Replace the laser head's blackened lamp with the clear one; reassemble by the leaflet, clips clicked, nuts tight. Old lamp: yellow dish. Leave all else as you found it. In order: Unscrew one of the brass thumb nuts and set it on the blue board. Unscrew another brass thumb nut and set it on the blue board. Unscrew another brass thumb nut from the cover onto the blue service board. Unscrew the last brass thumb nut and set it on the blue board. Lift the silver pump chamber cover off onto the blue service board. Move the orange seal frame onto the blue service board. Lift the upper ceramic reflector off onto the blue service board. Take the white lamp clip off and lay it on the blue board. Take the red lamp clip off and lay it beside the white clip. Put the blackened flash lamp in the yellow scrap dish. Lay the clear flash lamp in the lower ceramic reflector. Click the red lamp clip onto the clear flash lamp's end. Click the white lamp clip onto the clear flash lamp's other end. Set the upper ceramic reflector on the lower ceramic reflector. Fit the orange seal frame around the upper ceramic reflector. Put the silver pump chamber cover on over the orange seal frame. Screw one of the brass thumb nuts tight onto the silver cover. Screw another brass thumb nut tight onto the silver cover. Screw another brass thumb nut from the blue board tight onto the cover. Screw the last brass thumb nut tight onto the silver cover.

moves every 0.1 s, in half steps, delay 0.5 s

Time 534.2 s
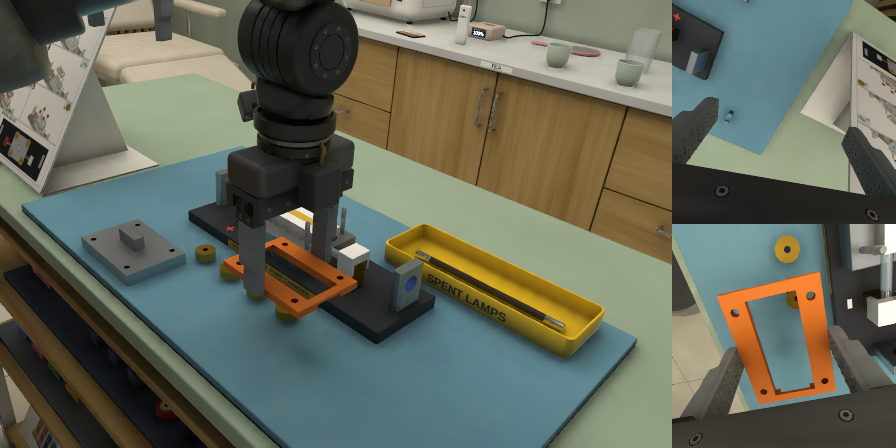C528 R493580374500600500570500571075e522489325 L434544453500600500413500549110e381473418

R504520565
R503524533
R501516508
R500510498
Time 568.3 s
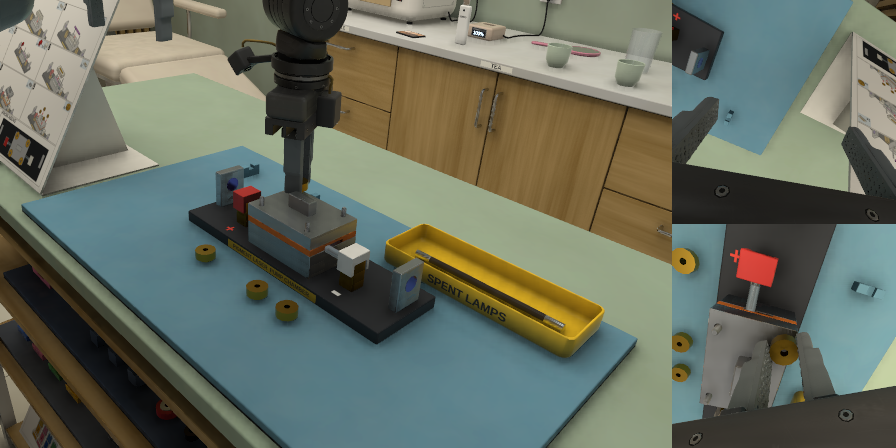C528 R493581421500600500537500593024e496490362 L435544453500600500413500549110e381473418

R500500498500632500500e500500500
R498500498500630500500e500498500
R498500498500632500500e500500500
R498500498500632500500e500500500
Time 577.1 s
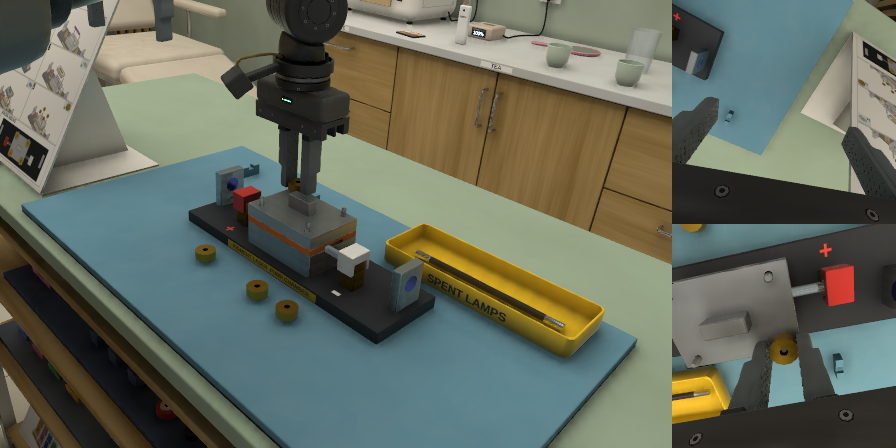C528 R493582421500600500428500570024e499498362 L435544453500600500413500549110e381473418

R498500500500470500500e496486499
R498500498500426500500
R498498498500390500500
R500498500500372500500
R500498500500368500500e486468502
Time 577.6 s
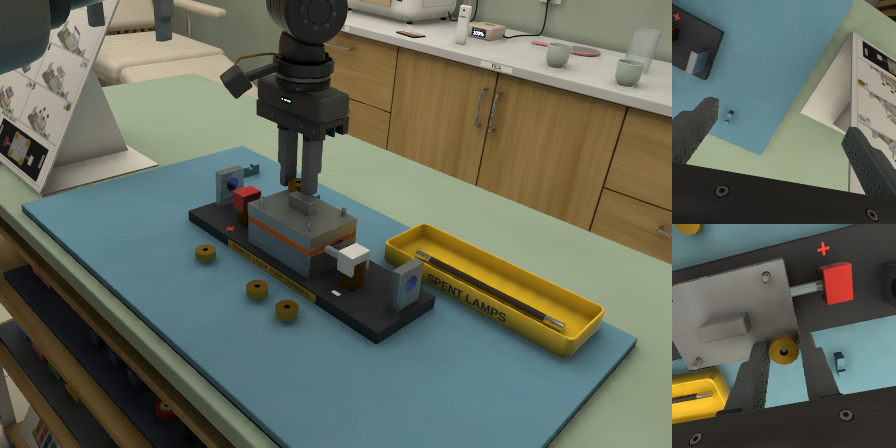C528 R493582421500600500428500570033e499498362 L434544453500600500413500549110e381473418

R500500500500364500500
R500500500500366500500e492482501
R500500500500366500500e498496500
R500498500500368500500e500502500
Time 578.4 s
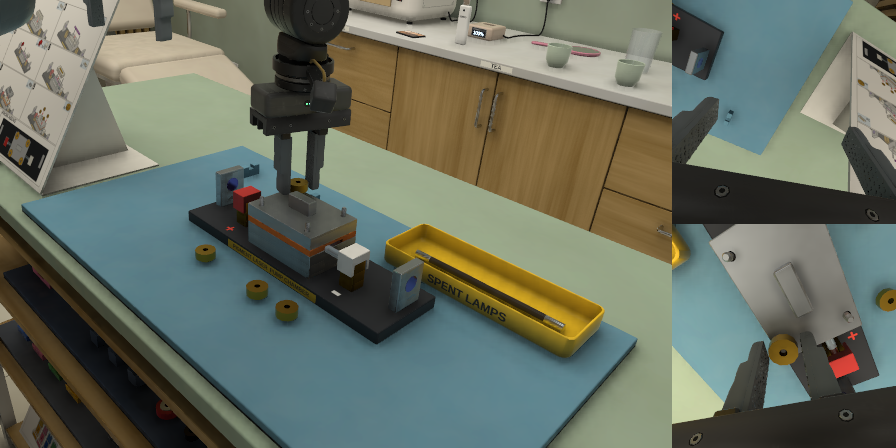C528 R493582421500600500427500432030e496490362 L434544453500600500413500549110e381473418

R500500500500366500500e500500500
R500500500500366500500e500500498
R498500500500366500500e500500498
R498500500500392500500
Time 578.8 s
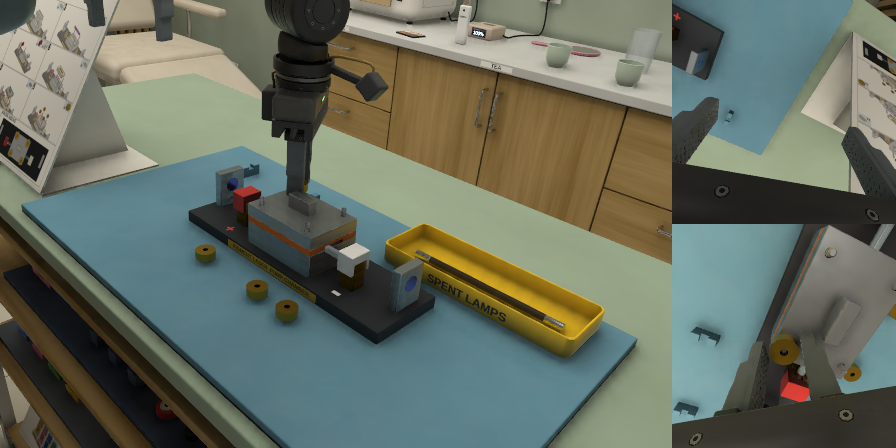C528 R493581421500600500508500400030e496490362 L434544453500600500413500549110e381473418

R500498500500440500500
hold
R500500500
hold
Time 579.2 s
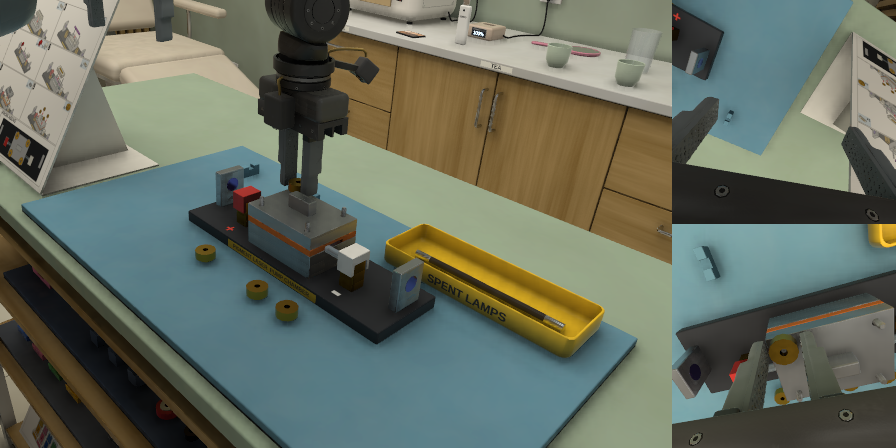C528 R493582421500600500576500435030e496490362 L435544453500600500413500549110e381473418

R500500500500500500488
R500500500502502500500
R500500500502512500500
R500500500500548500500
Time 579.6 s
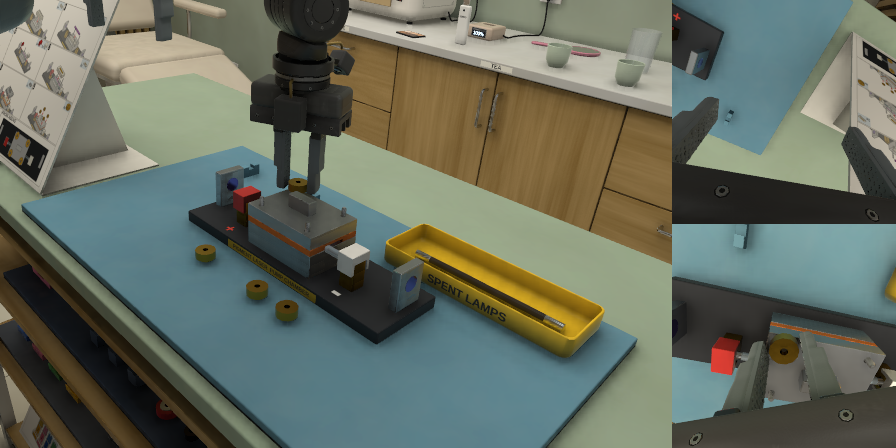C528 R493581421500600500595500468030e495490362 L434544453500600500413500549110e381473418

R500500500500586500500
R500500500500612500500
R500500500500620500490
R500500500500622500500e506514499
R500500500500624500500e500500500
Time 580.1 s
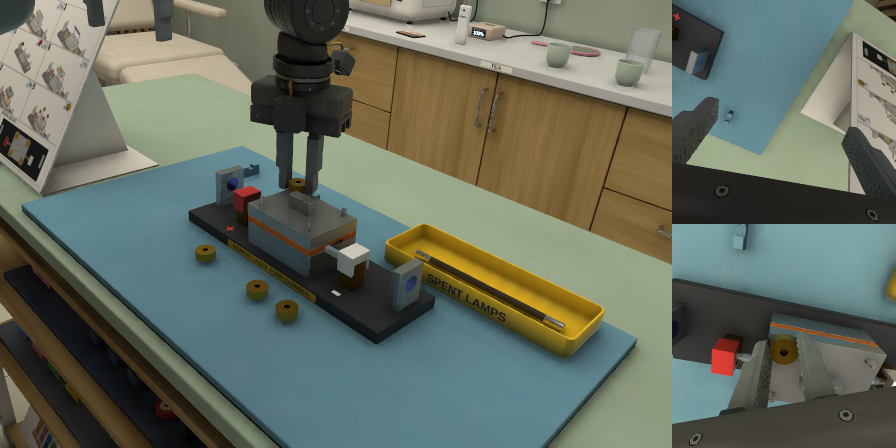C528 R493582421500600500593500463024e496490362 L434544453500600500413500549110e381473418

R500500500500622500500
R500500500500622500500e500500500
R500500500500622500500e503500496
R500500500500622500500e500500500
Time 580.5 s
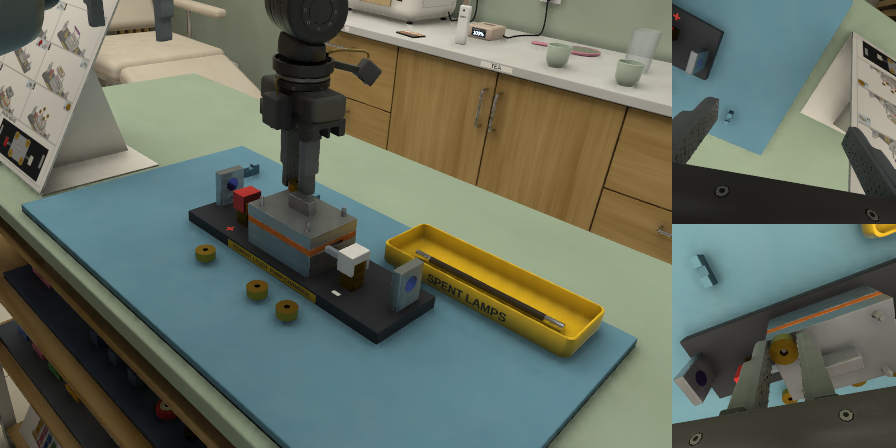C528 R493582421500600500553500415024e498494362 L434544453500600500413500549110e381473418

R500500500500622500500e500500500
R500500500500624500500e500500500
R500500500500624500500e500498498
R500500500500616500500
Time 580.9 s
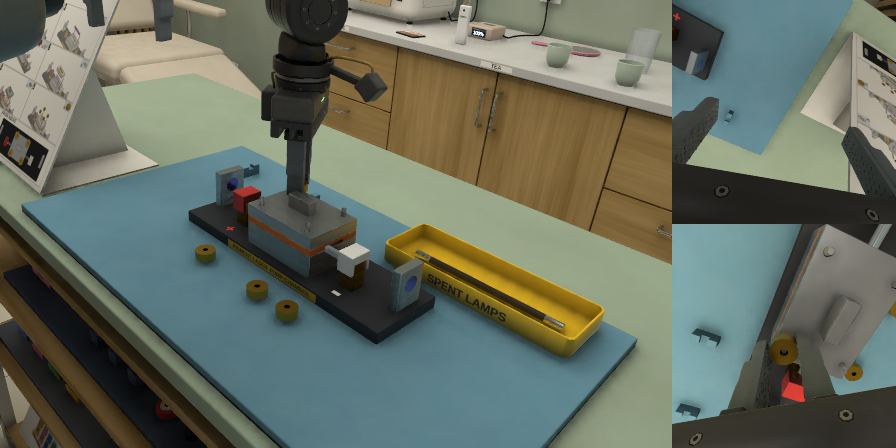C528 R493582421500600500474500403024e498495362 L434544453500600500413500549110e381473418

R500500500500578500500
hold
R500500498500510500500
hold
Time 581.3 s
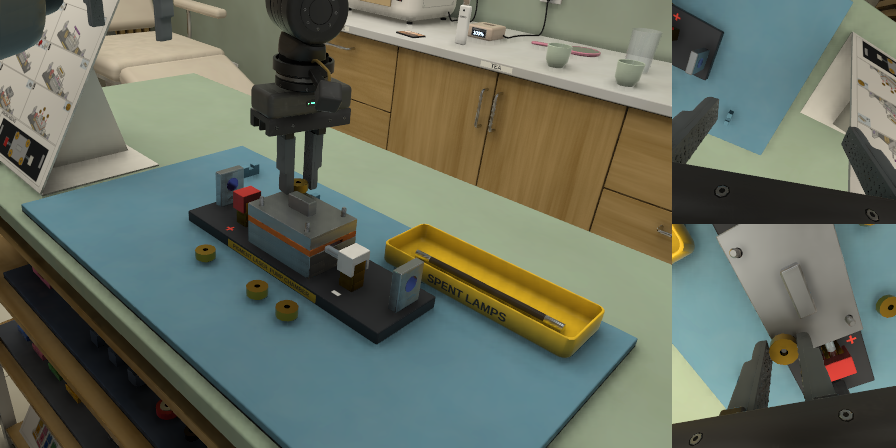C528 R493582421500600500412500452024e498495362 L434544453500600500413500549110e381473418

hold
hold
R500500500500520500500e493488503
R500500500500534500500
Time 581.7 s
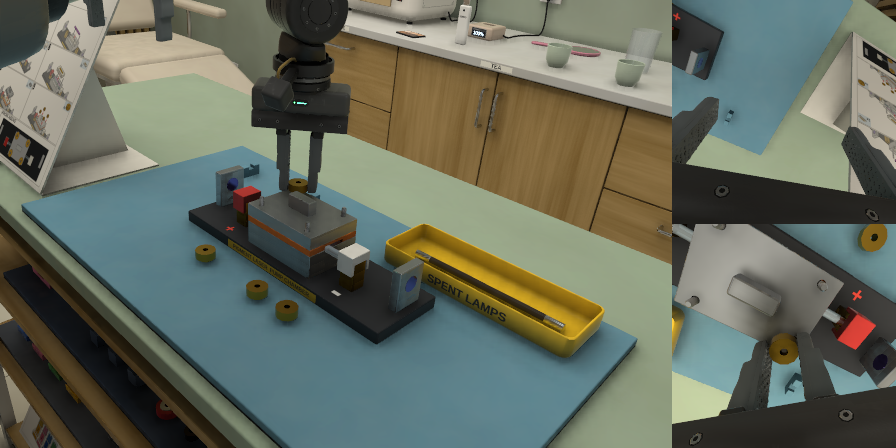C528 R493582421500600500400500505024e498496362 L435544453500600500413500549110e381473418

R500500500500530500500
R500500500500514500500
hold
hold
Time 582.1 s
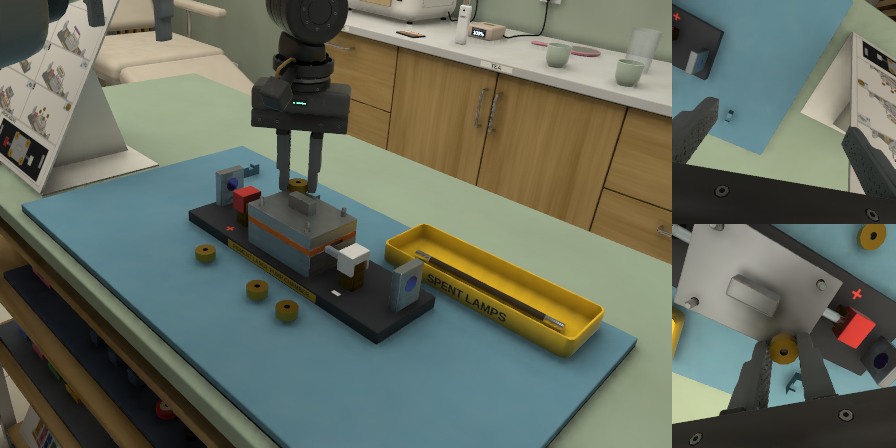C528 R493582421500600500400500506024e498496361 L434544453500600500413500549110e381473418

R500500500500520500500
R500500500500536500500
R500500500500532500500
hold
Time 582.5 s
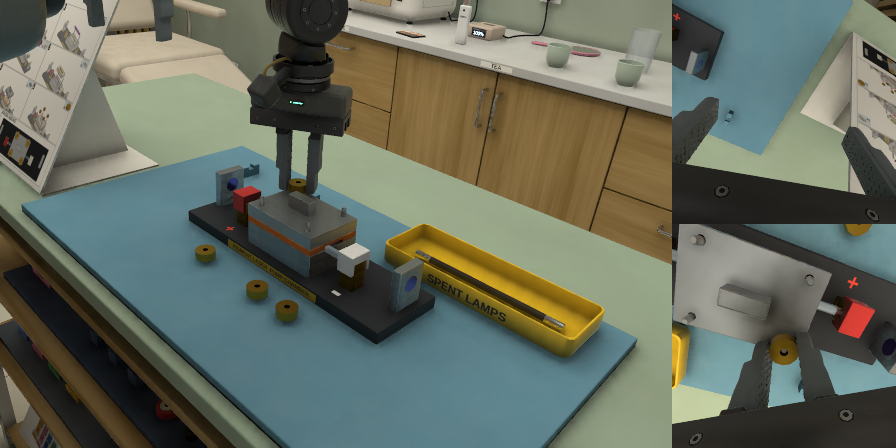C528 R493582421500600500402500522024e498495362 L434544453500600500413500549110e381473418

hold
hold
R500500500500504500510
R500500500500502500509
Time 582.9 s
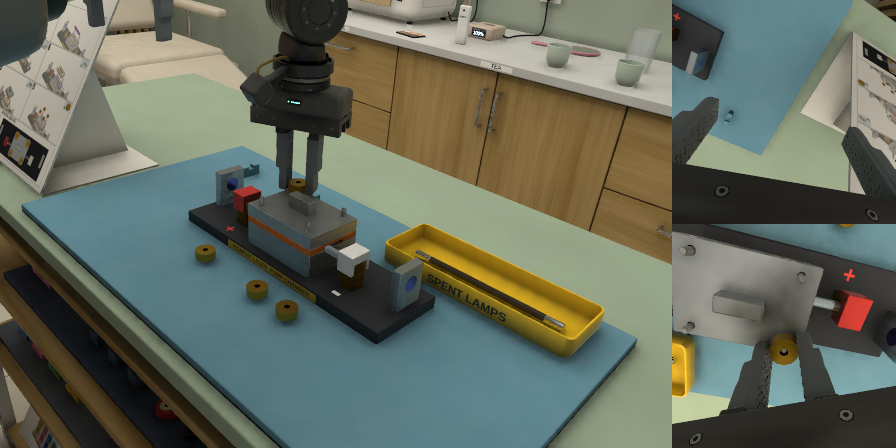C528 R493582421500600500407500536024e498496362 L435544453500600500413500549110e381473418

hold
R498500500500502500500
R498494500e496486499
R500484498e496480497
R500472500500476500500e492470497
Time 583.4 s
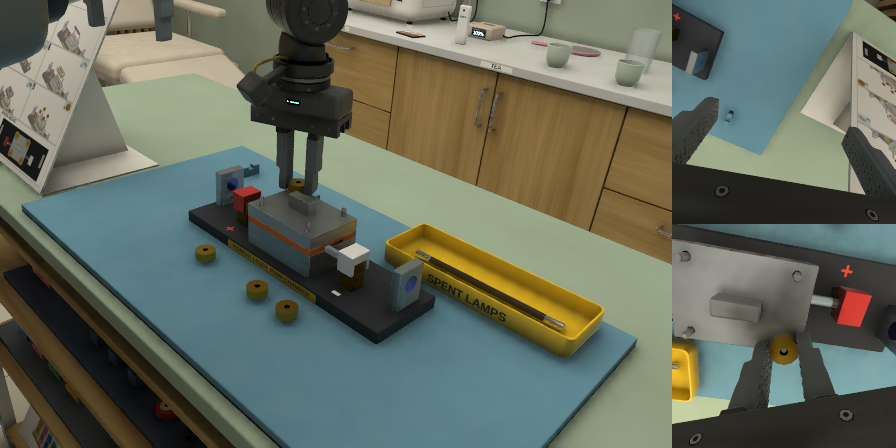C528 R493582421500600500407500538028e498497362 L434544453500600500413500549110e381473418

R500462500500434500500e488460496
R498458486500398500500e497446481
R499458457500384500500e517440460
R499470429500382500500e534442439
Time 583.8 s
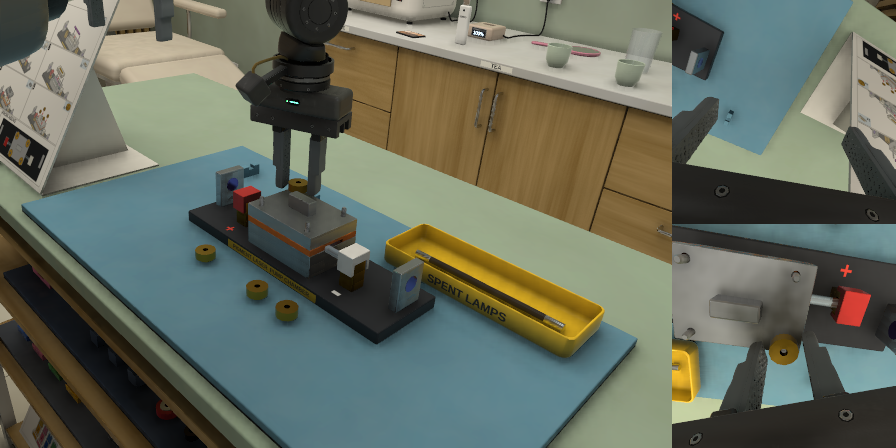C528 R493581421500600500408500538033e498496362 L435544453500600500413500549110e381473418

R500484411500382500500
R499500405500382500500
R499512405500382502500e552490429
R499524407498382500500e553510434
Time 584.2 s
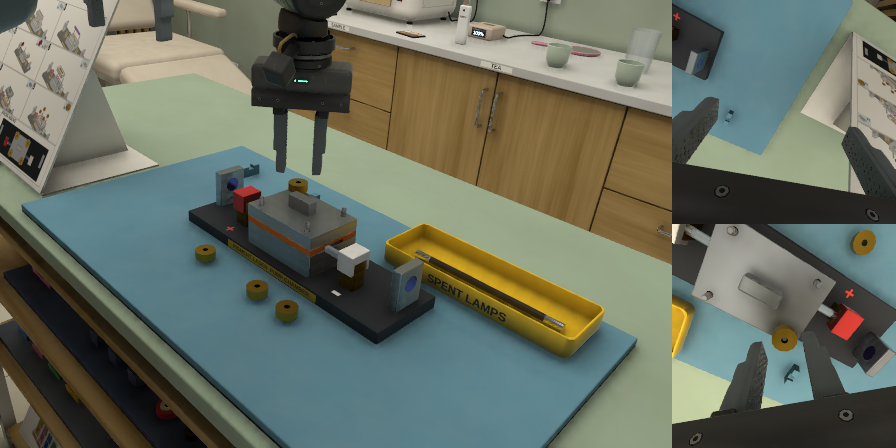C528 R493574419500600500400500493033e497488360 L434544453500600500413500549110e381473418

R498534411498382500500e550518439
R499546419498382500500e546534451
R499558431500382502500
R499570445500380500500
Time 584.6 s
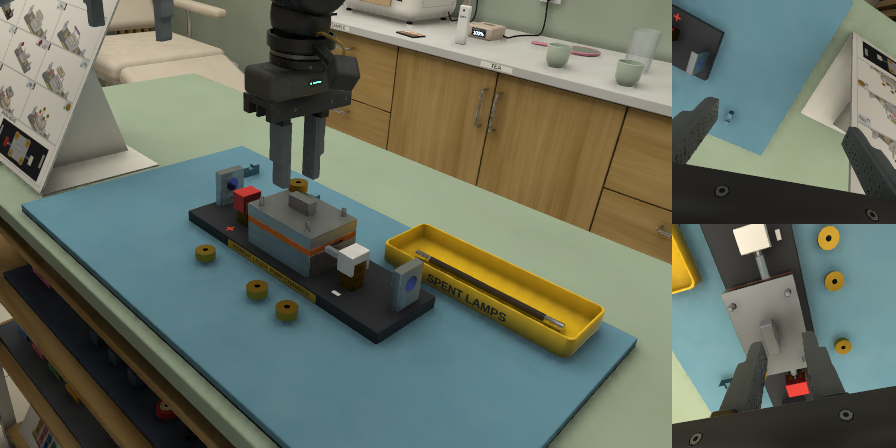C528 R493572400500600501443501418033e507478344 L435544452500600500413500549110e381473418

R499574465500382500500e524554492
R499562484500396500500
R499542494500422500500
R500522500500452500500
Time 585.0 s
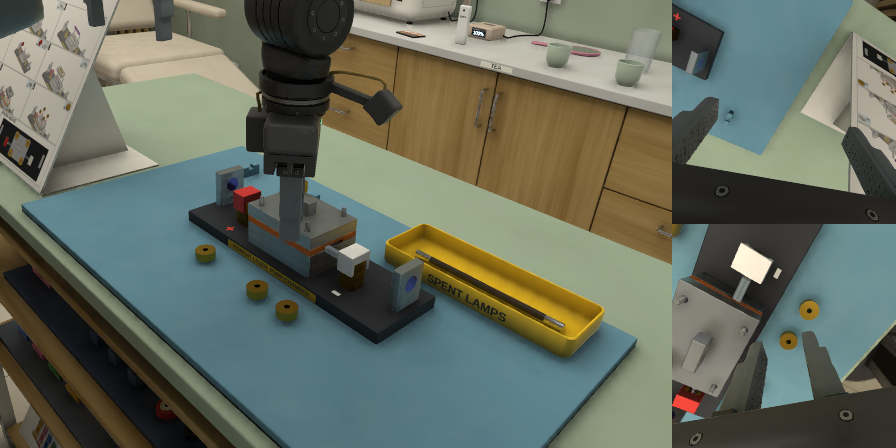C528 R493581384500600500518500402033e516484334 L434544453500600500413500549110e381473418

R500510500500478500500
R500504500
hold
hold
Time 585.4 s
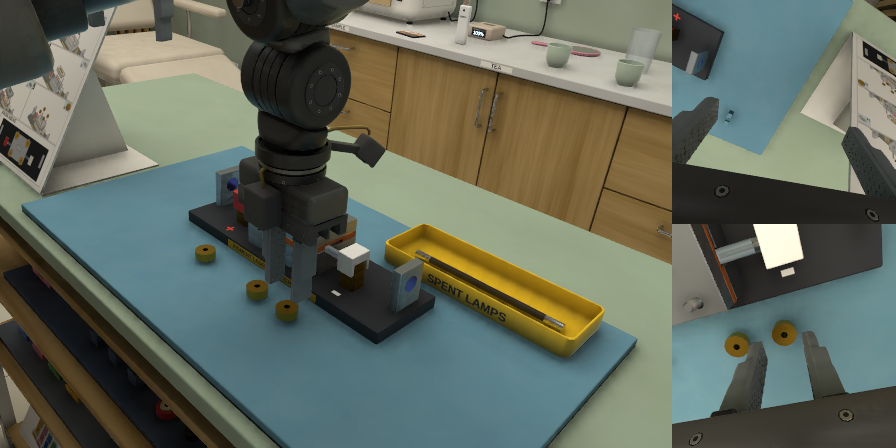C528 R493593379500600500576500436033e520493333 L435544453500600500413500549110e381473418

hold
R500508500500494500500
R500518500500490500500
R500524500
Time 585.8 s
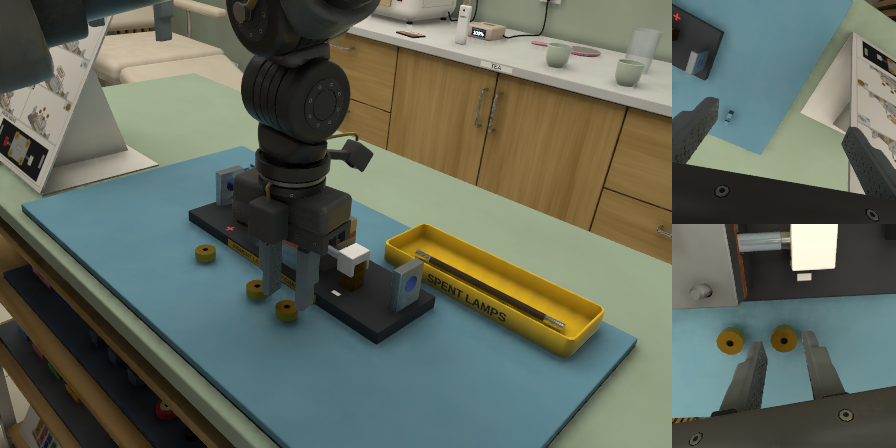C528 R493594379500600500582500443033e520493334 L434544453500600500413500549110e381473418

R500520500
R498514500
R498508500
hold
hold
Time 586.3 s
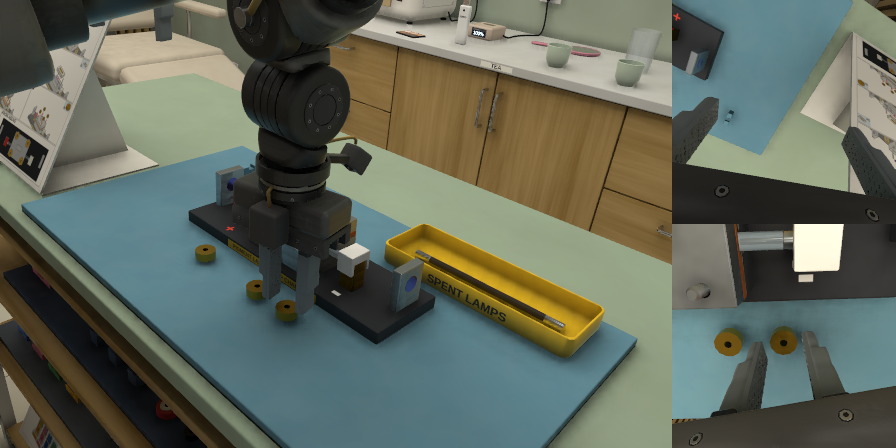C528 R493596379500600500585500447033e520495335 L434544453500600500413500549110e381473418

hold
R500500500500500500485
hold
hold
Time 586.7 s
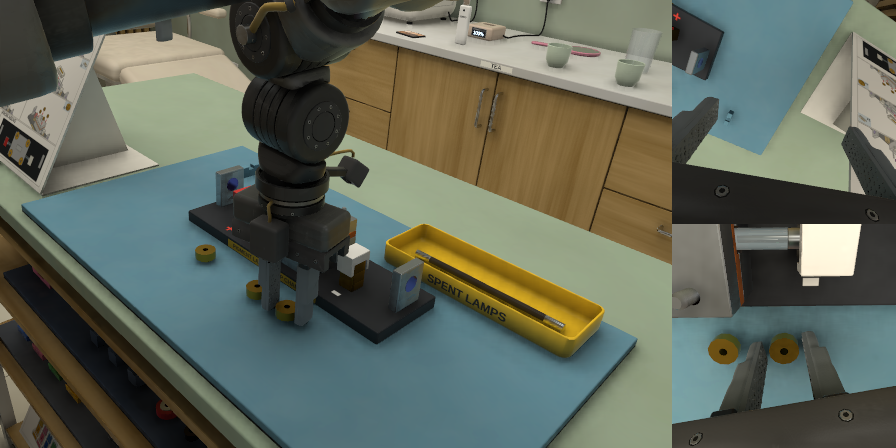C528 R493599379500600500585500447033e520497335 L434544453500600500413500549110e381473418

hold
R500496500
R500490500
R500482500500476500490
R500474500500434500500e504494490
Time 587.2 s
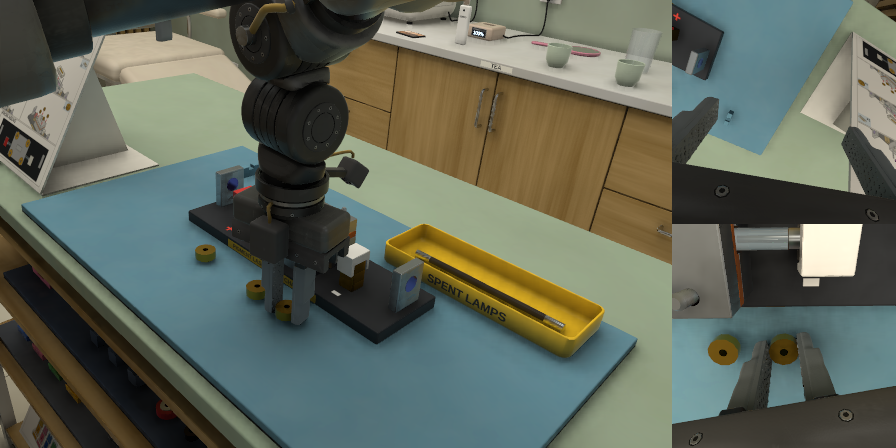C528 R493599379500600500585500447024e520497335 L434544453500600500413500549110e381473418

R500466500500398500500
R500456502500384500500
R501446506500382500500
R502438514500382500500e484446497
R506436525500382500500e479444503
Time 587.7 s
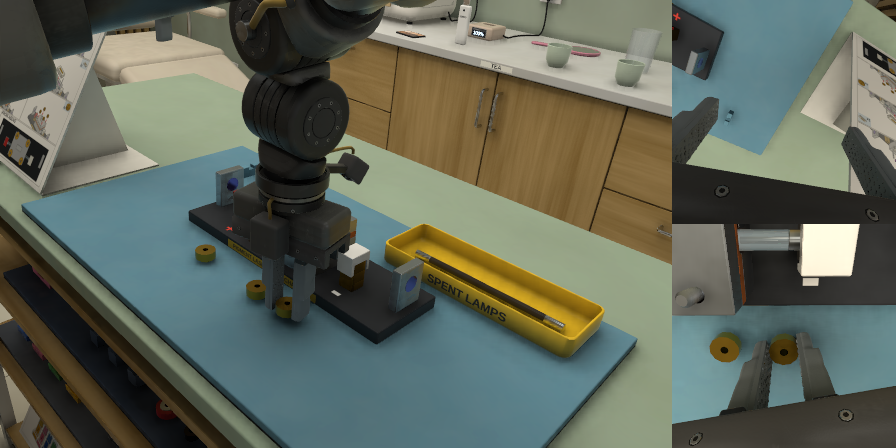C528 R493597380500600500587500451024e520496335 L435544453500600500413500549110e381473418

R509440534500382500500
R511450544500382500500e481476515
R514460553500382500500
R513474555500382500500
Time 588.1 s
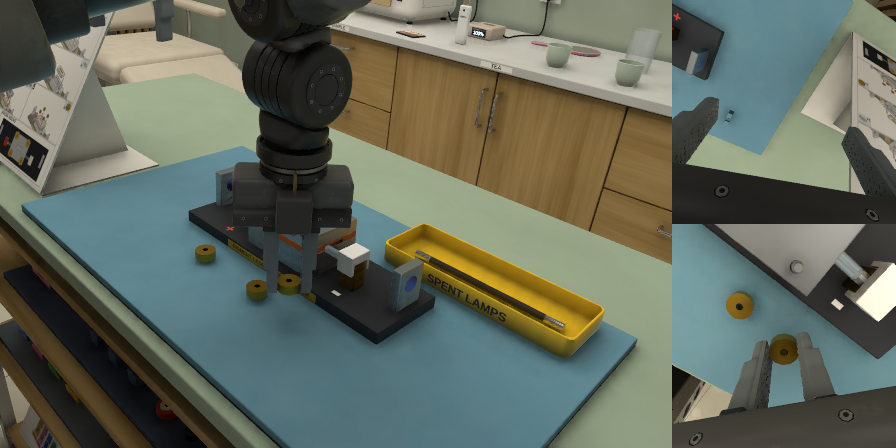C528 R493590380500600500598500520024e519491333 L435544453500600500413500549110e381473418

R512490551500382500500
R508504536502396498500
R505512519502420498500
R501514504502452500500
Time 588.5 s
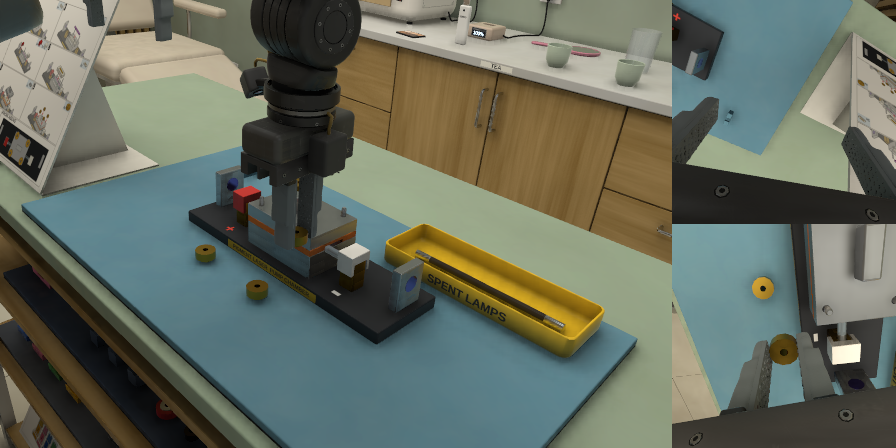C528 R495578386500600500555500584024e515482334 L434544453500600500413500549110e381473418

R502510498500478500500
hold
hold
R498500500
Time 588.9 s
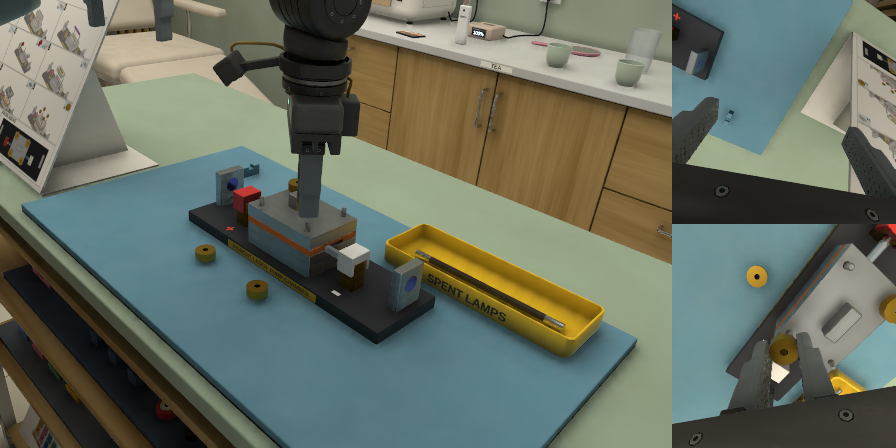C528 R497575396500600500481500598024e510480340 L434544453500600500413500549110e381473418

R498500500
hold
hold
R500502500
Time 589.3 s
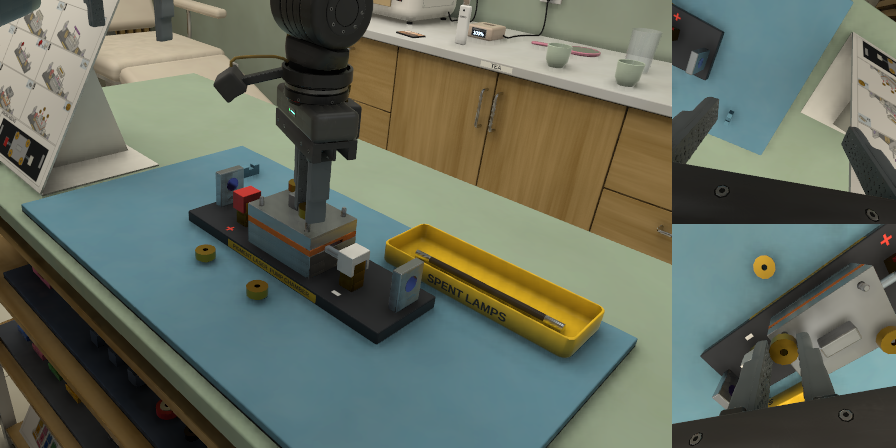C528 R497577396500600500461500592024e510481341 L435544453500600500413500549110e381473418

R498504502
R498508502
R500508500
R500508498
R500508498
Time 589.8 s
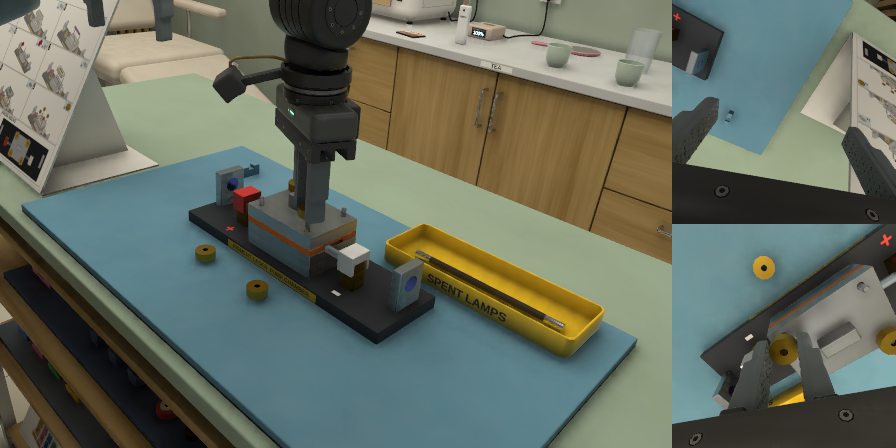C528 R497577396500600500461500592024e510481341 L435544453500600500413500549110e381473418

R500508500
R500506500
hold
hold
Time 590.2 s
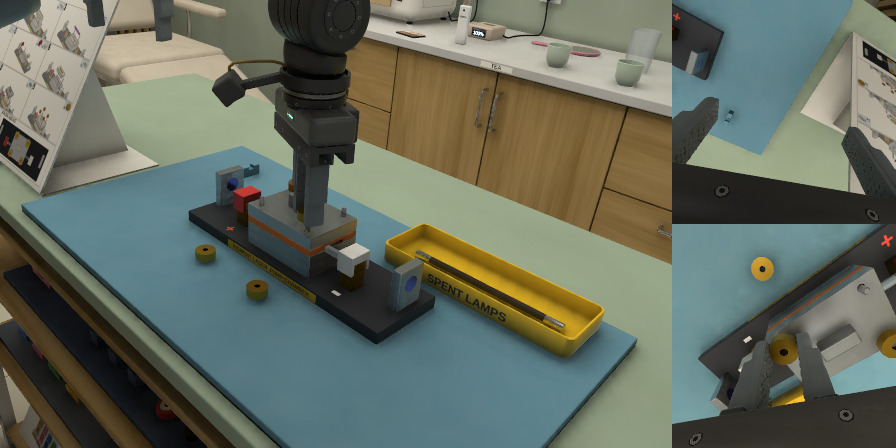C528 R497579396500600500461500592024e510482342 L434544453500600500413500549110e381473418

hold
hold
hold
hold
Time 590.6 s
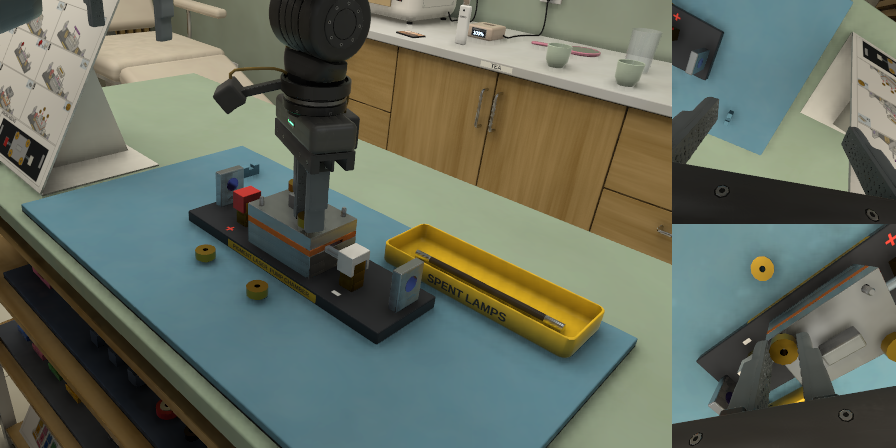C528 R497581396500600500461500592024e510483342 L434544453500600500413500549110e381473418

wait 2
R500500500500550500500
R500500500500598500500
R500500500500630500500
R500500500500632500500
R500500500500634500500
R500500500500634500500e509518497
R500500500500634500500
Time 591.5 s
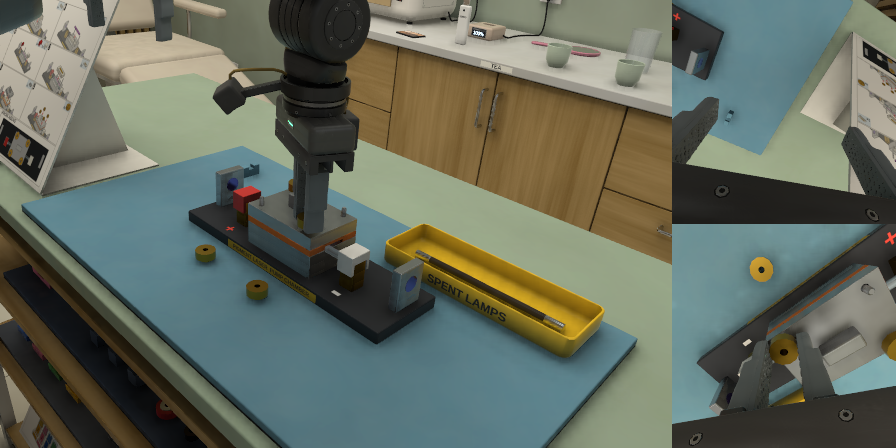C528 R497581396500600500469500595024e511483342 L434544453500600500413500549110e381473418

R498500500500634500500
R498500500500634500500e502506500
R498500500500634500500e500500500
R498500500500632500500e500500500
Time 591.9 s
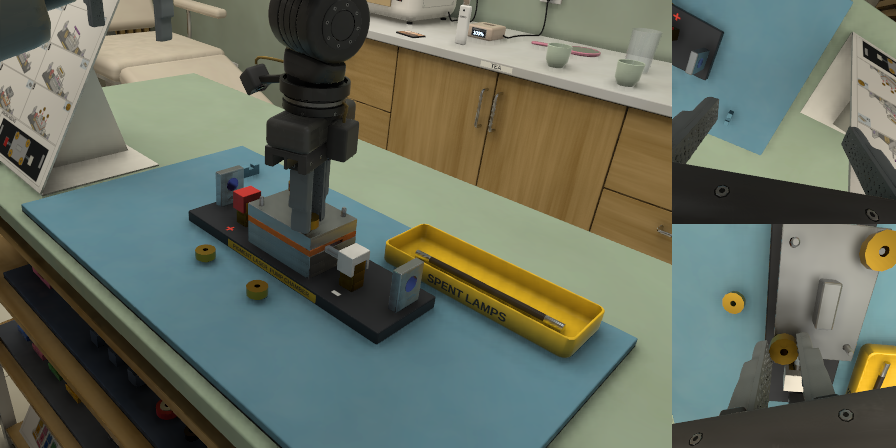C528 R497581396500600500562500578024e514489341 L434544453500600500413500549110e381473418

R498500500500634500500e500500500
R498500500500634500500e500500500
R498500500500634500500e500502500
R498500500500634500500e500500500
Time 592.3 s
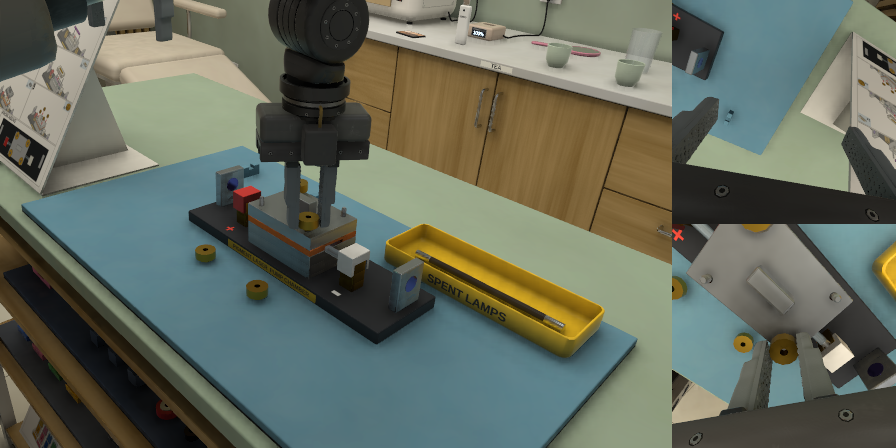C528 R497581396500600500600500500024e514491341 L435544453500600500413500549110e381473418

R498500500500634500500
R498500500500634500500e500496498
R498500500500634500500e498494500
R498500500500632500500
